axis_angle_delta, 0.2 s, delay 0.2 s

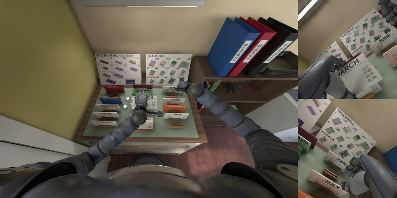R 562 -209 179, 14 1 -99, 99 -2 14, 20, tips 15 30 124, 20 65 126, 4 64 125, -13 65 122, -27 67 109. L 500 26 154, 42 -1 -91, -91 2 -42, 89, tips 15 7 124, 21 -97 125, 4 -96 126, -13 -96 122, -28 -93 108. Base. Head 0 54. Camera 122 -1 716, 58 0 -81, 0 -100 0

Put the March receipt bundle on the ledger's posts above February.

right position: -0.4 -0.7 -0.5; rotation: -0.24 -0.97 0.00 2.1; gripper: 2.0; thumb: 0.0 0.0 0.0; index: 0.0 0.0 0.0
left position: -4.6 2.1 -2.1; rotation: 0.17 0.99 0.02 16.6; gripper: 8.5; thumb: 0.0 -0.3 0.1; index: 0.0 0.1 0.0; middle: 0.0 0.0 0.0; ring: 0.0 0.1 0.0; little: 0.0 0.0 0.0
